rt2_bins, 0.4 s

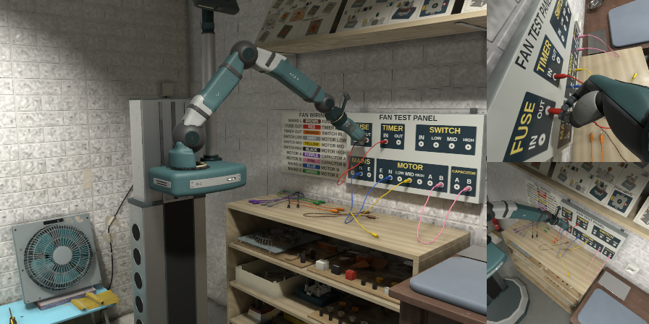R 281 661 303, -31 83 -46, 83 0 -55, 0, tips 14 38 124, 17 54 125, 6 44 66. Base. Camera 1320 -799 457, -77 63 -14, 64 77 -1

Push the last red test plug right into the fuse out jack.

0 128 136 129 128 128 130 255 129 135 125 130 120 125 128 129 126 128 128 128
